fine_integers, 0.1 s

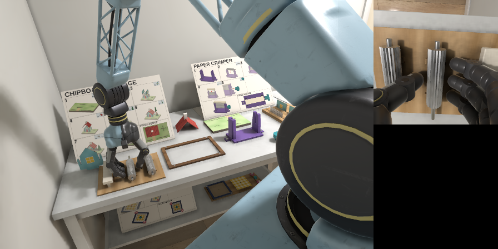R 699 1 35, -1 0 -100, 41 91 0, 39, tips 0 -32 176, 30 30 178, 0 30 178, -30 30 178. Camera 26 262 513, 70 -56 -44, -66 -74 -10
69933,110,3504,-6553,-30657,-30,3878,0,-3210,17573,3034,2998,17806,0,2998,17807,-3034,2999,17807

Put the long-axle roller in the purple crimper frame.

69840,159,3143,-6556,-30698,-38,3920,0,-3194,17625,3034,2977,17804,0,2977,17804,-3034,2977,17804
